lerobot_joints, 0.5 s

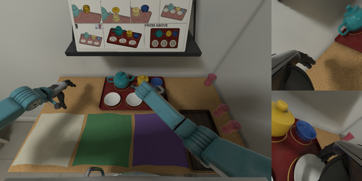R joints 34 -2 -42 72 -22 -95 87, 522 -118 23, 4 -5 -100, 64 -77 6, 91, tips 15 -8 124, 21 98 125, 4 97 125. L joints 15 60 -29 107 32 -43 36, 493 358 93, 17 -1 -99, -98 9 -17, 96, tips 16 18 119, 21 -111 121, 4 -112 122. Torso joints 365. Base. Head 0 52. Camera 124 0 614, 61 0 -79, 0 -100 0
{"right_j1.pos": 34.5, "right_j2.pos": -1.6, "right_j3.pos": -42.1, "right_j4.pos": 71.7, "right_j5.pos": -22.2, "right_j6.pos": -94.6, "right_j7.pos": 87.0, "right_grip.pos": 94, "right_thumb_x.pos": 14.9, "right_thumb_y.pos": -8.2, "right_thumb_z.pos": 124.0, "right_index_x.pos": 21.1, "right_index_y.pos": 98.3, "right_index_z.pos": 125.1, "right_middle_x.pos": 4.4, "right_middle_y.pos": 96.7, "right_middle_z.pos": 125.4, "left_j1.pos": 15.5, "left_j2.pos": 60.1, "left_j3.pos": -28.7, "left_j4.pos": 106.5, "left_j5.pos": 31.7, "left_j6.pos": -42.8, "left_j7.pos": 35.6, "left_grip.pos": 100, "left_thumb_x.pos": 15.5, "left_thumb_y.pos": 18.2, "left_thumb_z.pos": 119.3, "left_index_x.pos": 21.4, "left_index_y.pos": -111.4, "left_index_z.pos": 121.2, "left_middle_x.pos": 3.8, "left_middle_y.pos": -112.2, "left_middle_z.pos": 122.4, "t1.pos": 365.1, "forward.pos": 0.0, "left.pos": 0.0, "turn_left.pos": 0.0, "pan.pos": 0.1, "tilt.pos": 52.1}

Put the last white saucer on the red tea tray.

{"right_j1.pos": 34.4, "right_j2.pos": -1.6, "right_j3.pos": -42.2, "right_j4.pos": 71.8, "right_j5.pos": -22.3, "right_j6.pos": -94.7, "right_j7.pos": 87.1, "right_grip.pos": 100, "right_thumb_x.pos": 14.9, "right_thumb_y.pos": -11.3, "right_thumb_z.pos": 122.6, "right_index_x.pos": 21.2, "right_index_y.pos": 101.4, "right_index_z.pos": 124.8, "right_middle_x.pos": 4.4, "right_middle_y.pos": 101.0, "right_middle_z.pos": 125.4, "left_j1.pos": 15.5, "left_j2.pos": 60.1, "left_j3.pos": -28.7, "left_j4.pos": 106.5, "left_j5.pos": 31.7, "left_j6.pos": -42.8, "left_j7.pos": 35.6, "left_grip.pos": 100, "left_thumb_x.pos": 15.6, "left_thumb_y.pos": 18.2, "left_thumb_z.pos": 119.3, "left_index_x.pos": 21.3, "left_index_y.pos": -111.2, "left_index_z.pos": 121.3, "left_middle_x.pos": 3.8, "left_middle_y.pos": -112.2, "left_middle_z.pos": 122.3, "t1.pos": 365.0, "forward.pos": -0.1, "left.pos": 0.0, "turn_left.pos": 0.0, "pan.pos": 0.1, "tilt.pos": 52.0}
